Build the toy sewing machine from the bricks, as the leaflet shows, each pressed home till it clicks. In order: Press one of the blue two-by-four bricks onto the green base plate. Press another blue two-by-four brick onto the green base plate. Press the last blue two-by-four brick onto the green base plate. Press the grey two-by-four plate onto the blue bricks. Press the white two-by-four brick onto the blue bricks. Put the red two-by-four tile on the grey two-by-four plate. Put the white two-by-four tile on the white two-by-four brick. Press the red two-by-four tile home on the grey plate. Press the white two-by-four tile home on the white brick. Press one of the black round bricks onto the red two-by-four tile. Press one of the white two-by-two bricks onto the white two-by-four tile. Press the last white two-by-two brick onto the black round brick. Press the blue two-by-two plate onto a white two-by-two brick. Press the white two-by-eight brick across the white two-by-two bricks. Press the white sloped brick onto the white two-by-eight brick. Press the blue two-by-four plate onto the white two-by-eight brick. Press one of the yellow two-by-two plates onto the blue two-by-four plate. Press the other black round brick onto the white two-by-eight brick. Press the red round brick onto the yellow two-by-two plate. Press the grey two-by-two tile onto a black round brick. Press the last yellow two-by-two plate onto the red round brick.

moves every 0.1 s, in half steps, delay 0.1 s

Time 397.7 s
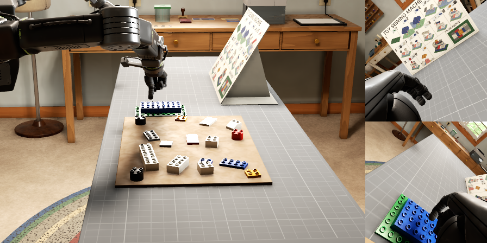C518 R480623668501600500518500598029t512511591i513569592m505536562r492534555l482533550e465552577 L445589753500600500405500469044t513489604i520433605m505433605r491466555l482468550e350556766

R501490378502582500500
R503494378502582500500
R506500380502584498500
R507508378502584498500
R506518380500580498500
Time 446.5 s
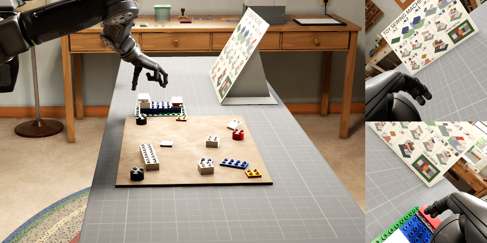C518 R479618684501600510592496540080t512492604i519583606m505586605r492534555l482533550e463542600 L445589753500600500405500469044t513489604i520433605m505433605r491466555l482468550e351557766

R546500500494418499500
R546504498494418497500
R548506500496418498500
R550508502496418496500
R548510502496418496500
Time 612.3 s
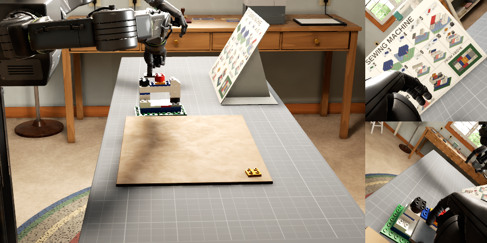C518 R478602670494600502497497600017t514518591i515558592m505538553r492535547l481535543e468552573 L495589752500600500400500494044t513489604i520433605m505433605r491466555l482468550e407557789

R468504611501492504500e542492604
R478528575e529512574
R490540536502496502500e516520536
R497532507
R499516496502500500500
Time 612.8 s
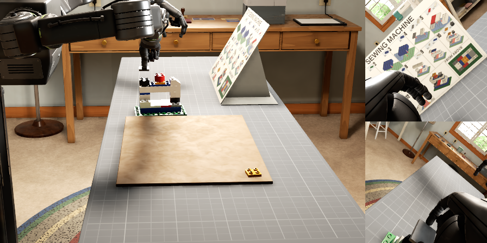C518 R473606685491600502492497600017t514518591i515558592m505538553r492535547l481535543e473552588 L495590752500600500400500494044t513489604i520433605m505433605r491466555l482468550e407557789

hold
hold
hold
R498500498
hold
R497506496500496498500t501506497i501491497r500501500
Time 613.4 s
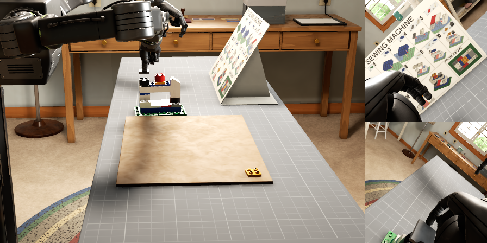C518 R473607685491600502493497600017t514518591i515558592m505538553r492535547l481535543e474552588 L495590752500600500400500494044t513489604i520433605m505433605r491466555l482468550e407557789

R499518492499492496500t501509496i502489495
R498524490499490494500
R499522492t500511496i502487495
R499514496
R498508498
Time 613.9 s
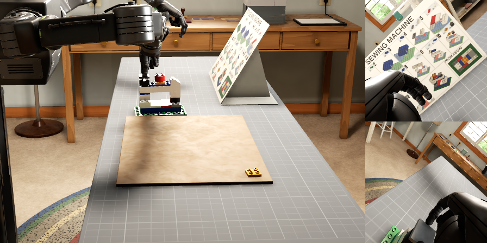C518 R474611684494600502488498599016t515519591i515558592m505538553r492536547l481535543e474555588 L495589752500600500400500494044t513489604i520433605m505433605r491466555l482468550e407557789

R498504498
R496502499
R495502497
R497502496
R501502496
R502502498
R502502500
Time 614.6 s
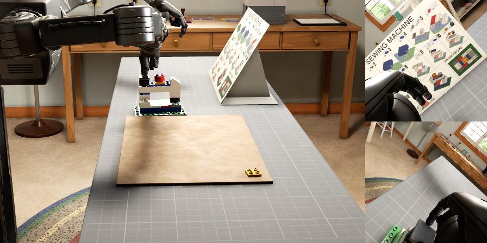C518 R473612684494600502488498599016t514519591i514558592m505538553r492536547l481535543e474555588 L495590752500600500400500494044t513489604i520433605m505433605r491466555l482468550e407557789

R498502502
R496502501
R494502499
R495504497
R497506496
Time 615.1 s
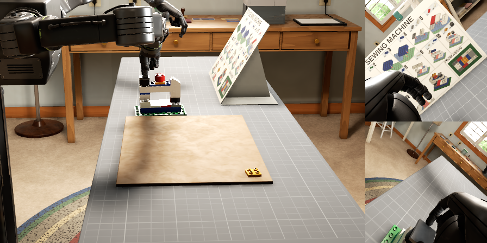C518 R473612684494600502488498599016t514519591i514558592m505538553r492536547l481535543e474555588 L495590752500600500400500494044t513489604i520433605m505433605r491466555l482468550e407557789

R499512496
R500518498
R500522498
R500520498
R500522498
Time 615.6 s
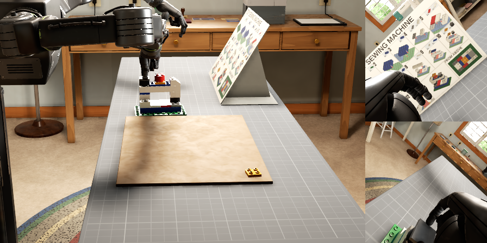C518 R474613684494600502488497599016t514519590i514558592m505538553r492536547l481535543e474556588 L495589752500600500400500494044t513489604i520433605m505433605r491466555l482468550e407557789

R500522498
hold
hold
hold
R498502498t500505499i501493498
R498494498t500500499i500499500
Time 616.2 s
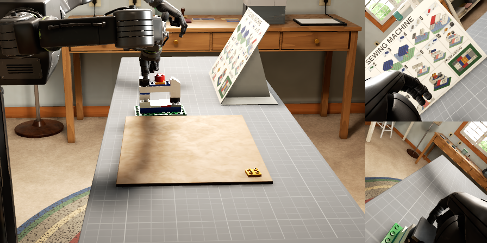C518 R474614684494600502488498599016t514519590i514558591m505538553r492536547l481535543e474557588 L495589752500600500400500494044t513489604i520433605m505433605r491466555l482468550e407557789

R498490498t500499500i500501500
R497488496t500498500i500502500
R497490496t500497500i500502500
R498490498t500497500i500502500
R498484498t498493501i499509500m500499503r500500502l501499502
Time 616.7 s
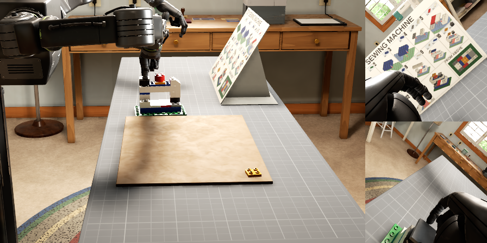C518 R474612684494600502488498599021t515515590i514561592m505538553r492536547l481535543e474556588 L495589752500600500400500494044t513489604i520433605m505433605r491466555l482468550e407557789

R498472498t498495501m500499506r500499503l500499502e498484498
R499454494t498496500i499506500m500498506r500498506l500498504e495476493
R506440485500504500500m500500505l500499502e489466486
R526446449500518500500m500500504r500500503
R548460411500532500500r500500502l500500501
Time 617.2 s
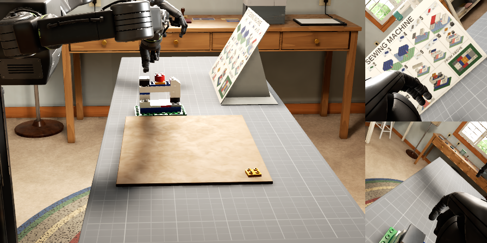C518 R475603682494600502491498600029t512510591i513568592m505536560r492534553l482533546e472551585 L495590752500600499400500494044t513489604i520433605m505433605r491466555l482468550e407557789

R565484379500542498500r500500502
R571502370502546498500l500500501e443504390
R571516368500548498500l501499503e440508401
R571524370500548498500e440516413
R571526370498546498500e440518421
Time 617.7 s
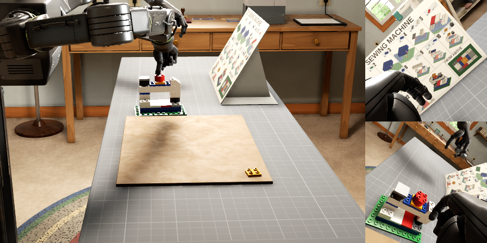C518 R490603655496600504525497597029t512510591i513568592m505536562r492534555l482533549e460551562 L495589752500600500400500494044t513489604i520433605m505433605r491466555l482468550e407557789

R571528370500546498500e442518433
R571528370500548498500
R571528370498548498500
R571530370498548498500
R573532370498546498500
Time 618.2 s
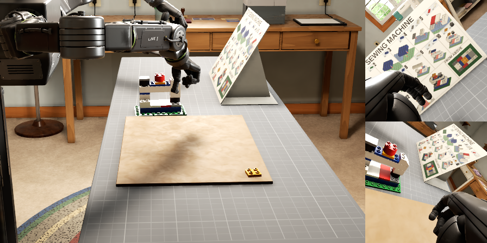C518 R506609627498600505557497582029t512510591i513568592m505536562r492534555l482532550e448556549 L495589752500600500400500494044t513489604i520433605m505433605r491466555l482468550e407557789

R573532370497546496500
R571532370497546496500e474514480
R571532372497548496500e482508487
R571534372498548498500
R571536372496548499500
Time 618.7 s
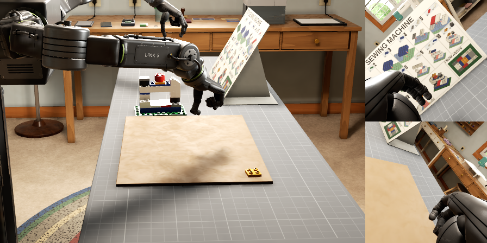C518 R522616600501600505581496558029t512510591i513568592m505536562r492534555l482532550e442559544 L495589752500600500400500494044t513489604i520433605m505433605r491466555l482468550e407557789

R571536372496548499500
R571538372496546499500
R570540374498546498500e525514516
R567540383497544496500e530510521
R559538395497540496500
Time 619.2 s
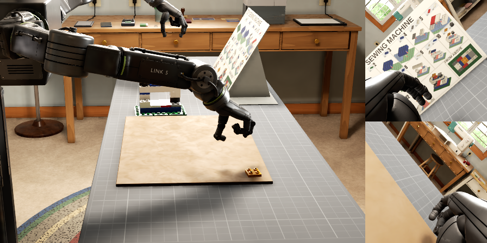C518 R537624575502600503595497530029t512510591i513568592m505536562r492534555l482532550e444562545 L495589752500600500400500494044t513489604i520433605m505433605r491466555l482468550e407557789

R547532417495532497500
R533528442496522499500
R519518468
hold
R502502498500502498500
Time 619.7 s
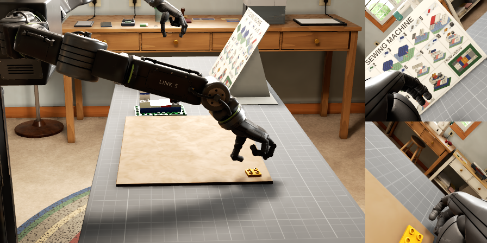C518 R545630560503600501599497512029t512510591i513568592m505536562r492534555l482532550e449565549 L495589752500600500400500494044t513489604i520433605m505433605r491466555l482468550e407557789

hold
hold
R498524502500494500500t501502500i500497500
R497546505498490500500t501505500i500495500
R497552505
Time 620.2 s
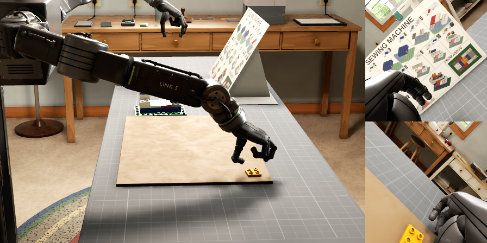C518 R545634560504600501599496514027t513512591i513566592m505536562r492534555l482532550e450567550 L495589752500600500400500494044t513489604i520433605m505433605r491466555l482468550e407557789

R498538502t501505500i501495500
R498520502500498500500i501495500
Ri500495500
Rt500502500i500495500
Rt500502500i500495500
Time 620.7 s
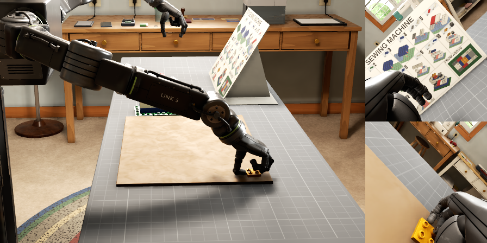C518 R545639561503600500599497516018t514517590i514559592m505536562r492534555l482532550e451570551 L495589752500600500400500494044t513489604i520433605m505433605r491466555l482468550e407557789

Rt500499500i500499499
Rt500502499i501497498m500500499r500500499l500501499
Rt500504499i501496498m500500497r500500497l500500498
Rl501500498
Rt500504500i500494499m500500497l501500498
Rt500504499m500500497r500500498l501500498
Rr500500498l500500498
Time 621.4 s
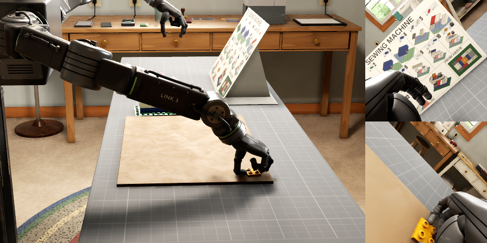C518 R545639561503600500599497516016t514518591i514558592m505536558r492534552l483533547e451570551 L495589752500600500400500494044t513489604i520433605m505433605r491466555l482468550e407557789

Ri501494498m500500497r500500498l500500498
hold
R498500500m500500498r500500498l500500498
R496496503500498500500
R493490509500496500500m500501498r499501498l500501498
R487484520500492500500
R481476534500488500500
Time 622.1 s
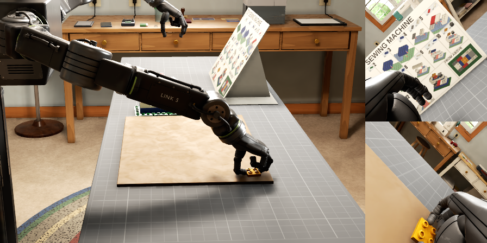C518 R545638562503600500598497518016t514519591i514558592m505537554r492534548l482533544e450569550 L495589752500600500400500494044t513489604i520433605m505433605r491466555l482468550e407557789

R471470556502482500500
R461462578502474500500r500501499l500501499e481476485 Le500498500
R450454602502466500500e481474485
R443450615502458502500e484474489
R438450626504456501500e488482492
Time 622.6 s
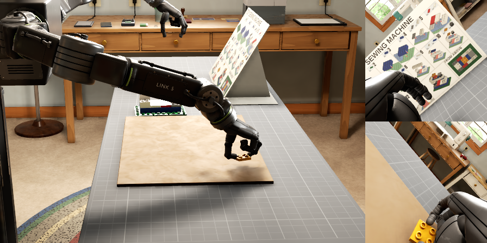C518 R538631577504600501594496535016t514519591i514558592m505537553r491535547l482535543e446564547 L495589752500600500400500494044t513489604i520433605m505433605r491466555l482468550e407557789

R437450628504454501500e498484498
R437452628504454501500e505486503
R437452628503454504500e512480510
R437456630503454504500
R437456630503454504500
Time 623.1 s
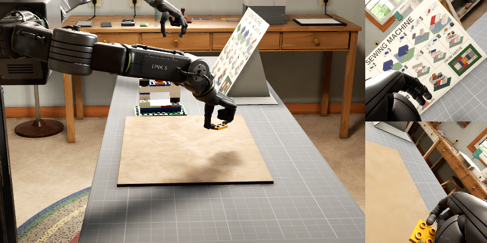C518 R524620604502600504577496564016t514519591i514558592m505537553r491535547l482535543e447560547 L495589752500600500400500494044t513489604i520433605m505433605r491466555l482468550e407557789

R437456630503454504500
R435456631503454504500
R435458633503452504500e546482543
R435458633503452504500e549478550
R437460630503454504500e553480558
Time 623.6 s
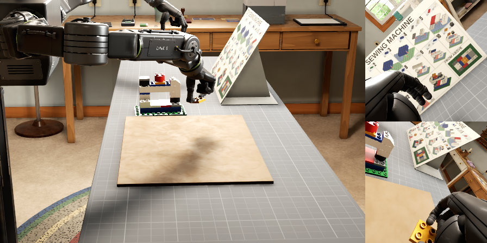C518 R511611633498600505551497586016t514519591i514558592m505537553r491535547l482535543e455557555 L495589752500600500400500494044t513489604i520433605m505433605r491466555l482468550e407557789

R435462631503454504500e557484569
R437462630503454504500e555484574
R435464631502454502500e557490586
R435468631502454502500e554490592
R435476631503454504500e552496601
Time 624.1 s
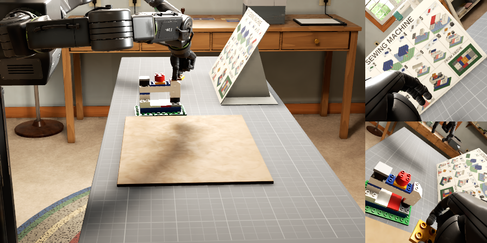C518 R499604658495600504522497598016t514519591i514558592m505537553r491535547l482535543e464553567 L495589752500600500400500494044t513489604i520433605m505433605r491466555l482468550e407557789

R440490624503456504500
R446506611503462504500
R462524575502474502500
R478534540502486500500
R492528512502494500500
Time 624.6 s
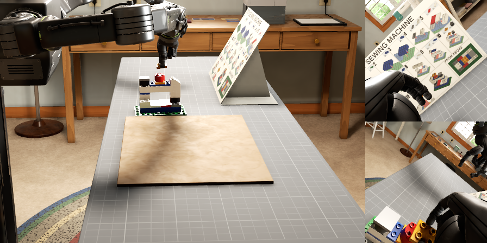C518 R486604685491600502490497599016t514519591i514558592m505537553r491535547l482535543e474556590 L495590752500600500400500494044t513489604i520433605m505433605r491466555l482468550e407557789

hold
hold
R498500498
hold
hold
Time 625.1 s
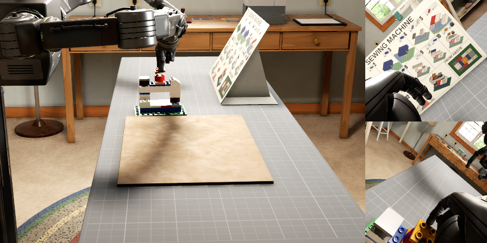C518 R485606686491600503489496599016t514519591i514558592m505537553r491535547l482535543e475557590 L495589752500600500400500494044t513489604i520433605m505433605r491466555l482468550e407557789

hold
R499500494
hold
hold
R497498496
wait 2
R498504500498498511500t500506498i501491497
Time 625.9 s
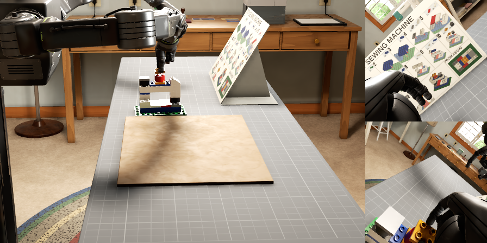C518 R485607685491600503489496599016t514519591i514558592m505537553r491535547l482535543e475557590 L495589752500600500400500494044t513489604i520433605m505433605r491466555l482468550e407557789

R498510502495496519500t501508497i502489496r500501500
R499512504495498519500
Rt500511496i502487495
R496502499499500504500
R493500497
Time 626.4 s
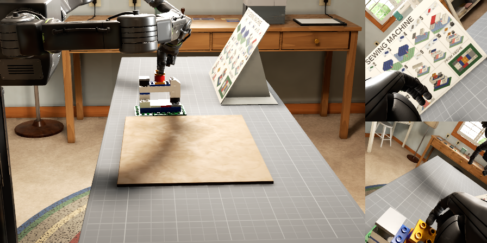C518 R485608686482598500488497599016t514519591i514558592m505537553r492536547l482535543e476560593 L495590752500600500400500494044t513489604i520433605m505433605r491466555l482468550e407557789

R497502494
hold
R503502495
R504502499
R502502502
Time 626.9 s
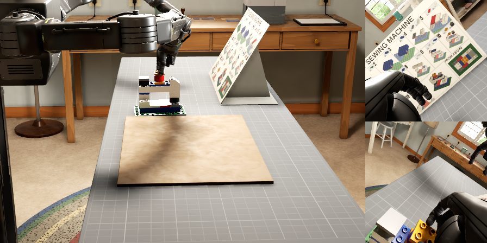C518 R485608686481598500488498599016t514519591i514558592m505537553r492536547l482535543e476561592 L495589752500600500400500494044t513489604i520433605m505433605r491466555l482468550e407557789

R496502503
R494502501e501494504
R493502497
R495504497
R499508496
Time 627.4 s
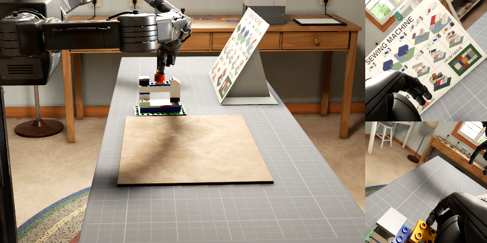C518 R485608686481598500488498599016t514519591i514558592m505537553r492536547l482535543e476560593 L495590752500600500400500494044t513489604i520433605m505433605r491466555l482468550e407557789

R499514496
R499520496
R499522496
R499522496
R500522498
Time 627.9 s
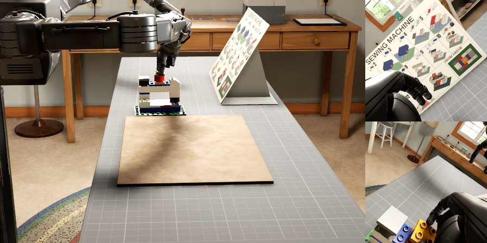C518 R485610686481598500488497599016t514519590i514559592m505537553r492536547l482535543e476561593 L495589752500600500400500494044t513489604i520433605m505433605r491466555l482468550e407557789

hold
hold
hold
R499500496t501508498i502490497
R499492496t500503499i500496499
R499488496t500499500i500501500
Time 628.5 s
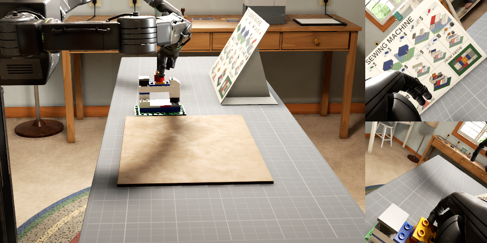C518 R485611686481598500488498599016t514519590i514558592m505537553r492536547l482535543e476561593 L495590752500600500400500494044t513489604i520433605m505433605r491466555l482468550e407557789

R498488498t500498500
R498490498t500497500i500502500
R498490498t500497500i500502500
R498484498t499495500i499506500m500499502r500500501l500500501
R497472496t499490503i499511502m500500505r500500503l500499504
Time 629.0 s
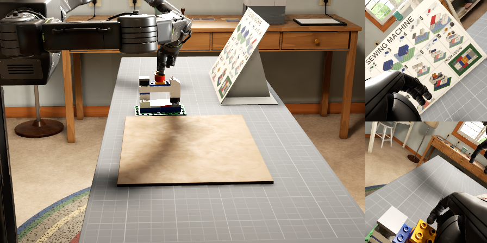C518 R485609686481598500488498599021t514516590i514561592m505537553r492536547l482535543e476560593 L495589752500600500400500494044t513489604i520433605m505433605r491466555l482468550e407557789

R494452491500500498500t499489507i499512506m500499506r500499504
R490434479499500496500t499491506i499510506m500500505r500498506e491458481
R477420447500500490500m500500504l501498503
R463414413501500482500m500500503l501499503
R453420392500500478500r500500502
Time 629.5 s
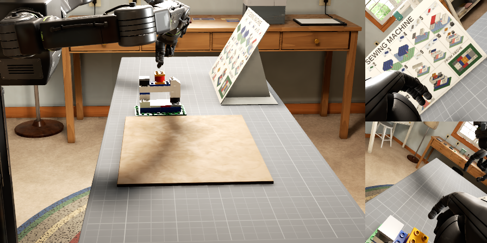C518 R483597681485599500488498599039t513504597i512575598m505537560r492534554l482533547e472552584 L495590752500600499400500494044t513489604i520433605m505433605r491466555l482468550e407557789

R451434389500500478500e441462390
R460458407499500482500m500500501r500500501l500500501e446474412
R470480432500500488500e459490438
R483494462e476496466
R491500483500498498500e489500486
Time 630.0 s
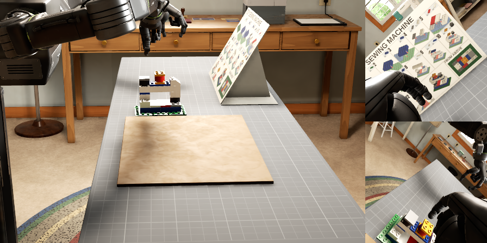C518 R476586661500600501488499599040t513503597i512575598m505536562r492534555l482532550e462546566 L495589752500600500400500494044t513489604i520433605m505433605r491466555l482468550e407557789

Re497498496
hold
hold
hold
hold
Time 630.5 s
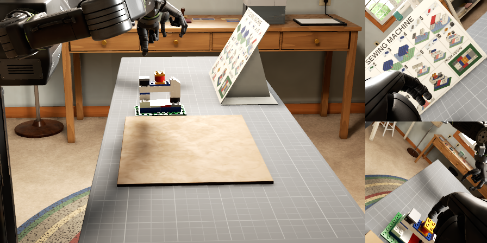C518 R475586660500600500487500599040t513503597i512575598m505536562r492534555l482532550e461546566 L495589752500600500400500494044t513489604i520433605m505433605r491466555l482468550e407557789

hold
hold
hold
hold
hold
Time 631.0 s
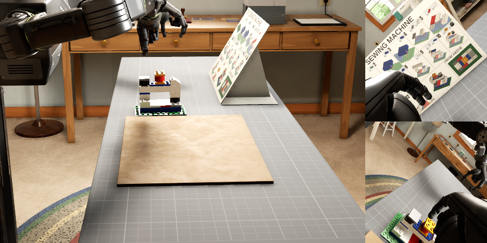C518 R475586660500600500487500599040t513503597i512575598m505536562r492534555l482532550e461546566 L495589752500600500400500494044t513489604i520433605m505433605r491466555l482468550e407557789

done
